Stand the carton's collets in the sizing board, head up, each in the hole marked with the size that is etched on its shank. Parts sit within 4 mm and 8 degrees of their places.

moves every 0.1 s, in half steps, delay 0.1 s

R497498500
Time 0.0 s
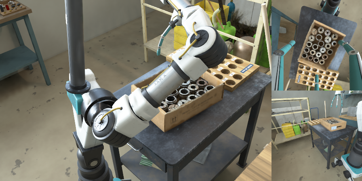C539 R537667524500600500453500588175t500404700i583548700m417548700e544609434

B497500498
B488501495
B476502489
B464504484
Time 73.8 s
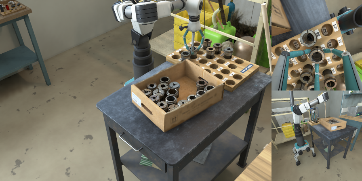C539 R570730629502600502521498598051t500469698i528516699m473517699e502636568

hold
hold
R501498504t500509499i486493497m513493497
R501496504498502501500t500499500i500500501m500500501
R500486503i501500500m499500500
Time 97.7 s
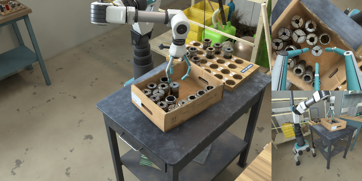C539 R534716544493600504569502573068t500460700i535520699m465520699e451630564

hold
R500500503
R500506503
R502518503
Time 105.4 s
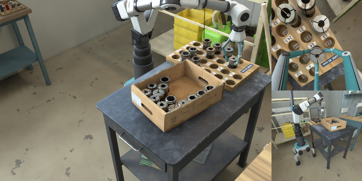C539 R622731596502600506593500462049t500469699i529517699m476514699e533630592

hold
R498498504t500509498i487491496m512493496
R500496503t500501500i500500501m500500501
R500486503t500499500i501500500m499500500
R500470503t500498500i501500500m499501500
R500440503i501500499m499501499e495478509
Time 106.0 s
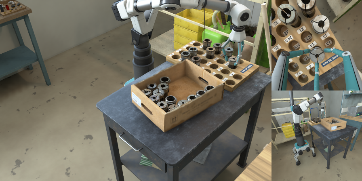C539 R622729596502600506593500462055t500466699i532518700m473516699e532630592

R494412502t500499499i501501499m499501499e489466509
R469402494500498500500t500497500i502501500m497502500e466452496
R441410480500496500500m495503500e440448476
R409434465500492500500m496502501e415448457
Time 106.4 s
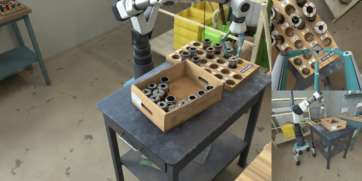C539 R618714595502600506593500463060t500463699i533519699m470518699e526621592

R389458460498488501500e403456449
R378478456498486501500t500499500m498501500e397464447
R377490455497484502500t500499501m499500500e393474449
R377496455497484502500e393482452
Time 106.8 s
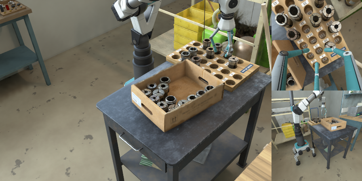C539 R599709587502600505595499470064t500462699i533519699m467519699e508613583

R376498456497484502500e390488455
R376498456498486501500e388492459
R376498456498484501500e386498463
R376500456497484502500e385508464
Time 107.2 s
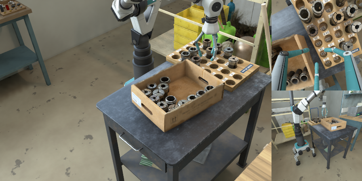C539 R577709579502600504598499479064t500462700i533519699m467519699e487610576

R377498455497484502500e377530457
R376498456497486502500e374540460
R377498457498486501500e369556461
R376498456497486502500e370564468
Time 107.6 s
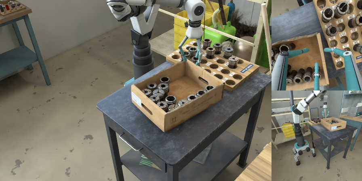C539 R555709570501600502599499488064t500462700i533519699m467519699e465616569

R377498455497486502500e369568476
R377502455497486502500e373582481
R381508456498486501500
R392520461498490501500
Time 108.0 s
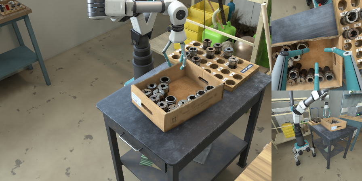C539 R534710562501600501600499497064t500462700i533519699m467519699e442629566

R411528468
R442530482
R471526492
R489516499
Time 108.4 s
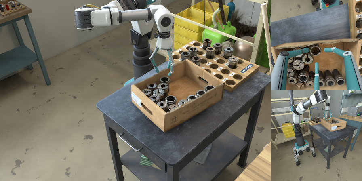C539 R522715558501600501600499499064t500462700i533519699m467519699e430638567

hold
R500500503
hold
hold
hold
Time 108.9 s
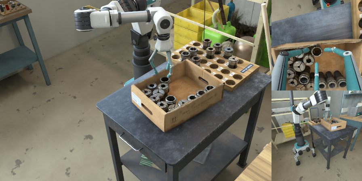C539 R521716557500600500600500499064t500462700i533519699m467519699e430638567

hold
hold
R502496503
hold
hold
R500498503
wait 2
R500506500
R500516500500498500500
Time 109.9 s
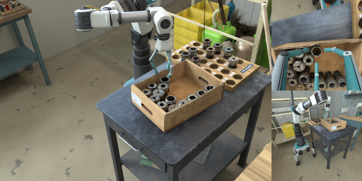C539 R521717557500600500600500499064t500462700i533519699m467519699e430638567

R500534500498496501500
R500546503497496500500e498534491
R500548503
R500544503499498498500
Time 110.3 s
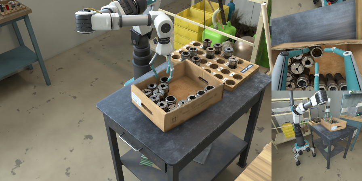C539 R521724557500600500600500501064t500462700i533519699m467519699e430642565

R500534503
R500528503t500502500i498499500m502499500
R499520506t500504499i495497499m505497499
R498516507t500508498i489494498m511494498
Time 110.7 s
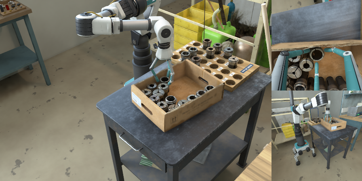C539 R522729556500600499600500502059t500466699i532518699m469518699e431644565

R498510507t500514497i481489496m518490496
Rt500519495i473484492m524486493
R498492507t500518496i474483492m524486493
R498476507
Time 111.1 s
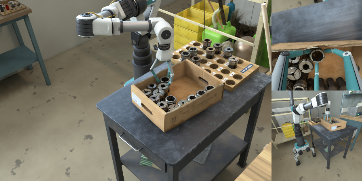C539 R522730557500600500600500503053t500469698i529519699m472516699e431645565

R498446507m524487493
R499412506
R501386504e494464512
R502372506500502500500e500456513
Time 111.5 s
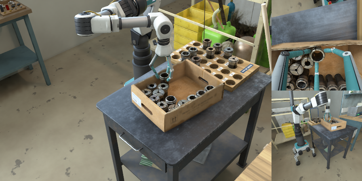C539 R521718557500600500600500502053t500469698i530518699m472516699e430642566

R510374525500504500500e510450513
R518388552501506502500e519448511
R532416582501508502500e532448508
R541444603500510500500e539448507
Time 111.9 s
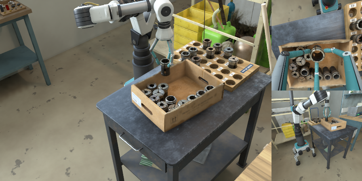C539 R524699564500600500600500499053t500469698i530518699m472516699e433632568

R546470619500510500500i475482492m523488493e548450506
R547484624500510500500e553450506
R548492625502510499500e560450508
R550494624502510499500e564450510
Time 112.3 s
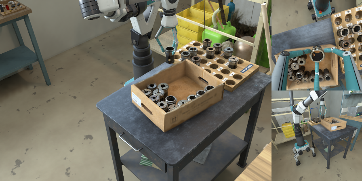C539 R532696584500600499600500493053t500468698i530517699m473516699e442622569

R547496624503510500500e572448514
R548496625503510500500e578448517
R548496625502512499500e583448524
R548496625502510499500e585448530
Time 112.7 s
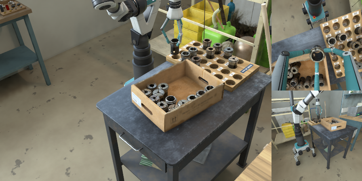C539 R541696605500600500599500486053t500468698i530517699m473516699e457612573

R547496624502510499500e588448537
R547498624502510499500e592452542
R547500624502510499500e594454548
R546506622502510499500e595458552
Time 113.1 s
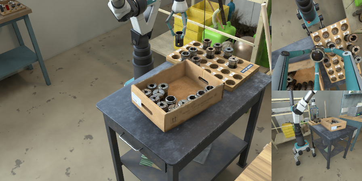C539 R549696626500600500598500480053t500468698i531517699m473516699e474602580

R543514609e588468550
R535524592
R523526561
R510522533
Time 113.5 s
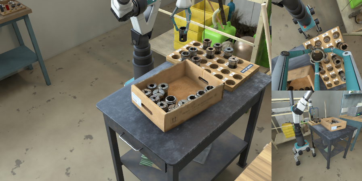C539 R556700642500600500597500477053t500468698i531517699m473516699e489597589

R503512513
R498504504500500500500
R500500503
hold
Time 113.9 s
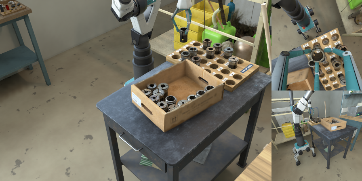C539 R556702643500600500597500477053t500468698i531517699m473516699e491597589

hold
hold
R500510503
R498530501
R498562501e526514497
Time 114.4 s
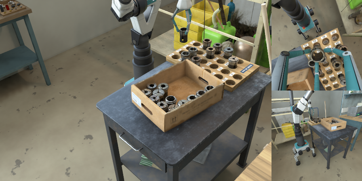C539 R557703643500600500597500477053t500468698i531517699m473516699e492598589

R500586500t500517496i474483492m522486492
R498590501
R500580503
R498562504
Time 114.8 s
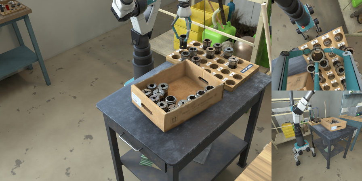C539 R556718643500600500597500478053t500468698i530517699m473515698e499601589

R500550503e528514503
R498542504e524512504
R500536503
R500522503
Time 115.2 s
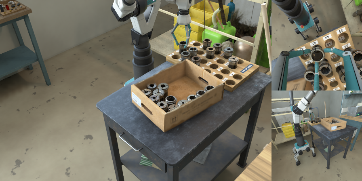C539 R556727643500600500597500477053t500468698i530517699m473515698e504603589

hold
hold
Rm523488493
hold
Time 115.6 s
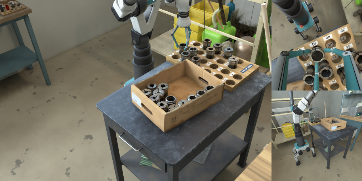C539 R556729643500600500597500477053t500468698i530517699m473515698e505604589

hold
R500502503498502501500t500508498i487491497m511493497
R500500503t500499500i499500500m500499500
R500488503i501500500m499500500
